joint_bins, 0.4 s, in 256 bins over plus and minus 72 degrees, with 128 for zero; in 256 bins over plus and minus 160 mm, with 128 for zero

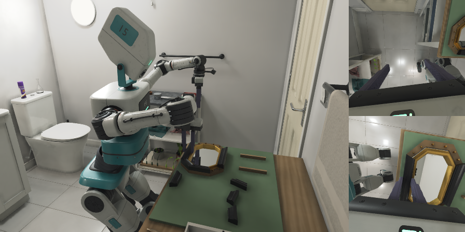R joints 107 13 -99 108 -77 80 13, 353 2 54, 1 -1 -100, 98 -18 1, 29. L joints 141 70 -121 105 -69 103 -147, 389 380 181, 0 0 -100, 0 -100 0, 124. Torso joints 272. Base. Camera 422 -1058 642, -12 93 -36, 99 12 -1

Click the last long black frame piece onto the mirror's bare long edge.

129 128 129 128 129 129 128 1 128 128 128 129 128 128 128 247 129 128 128 128
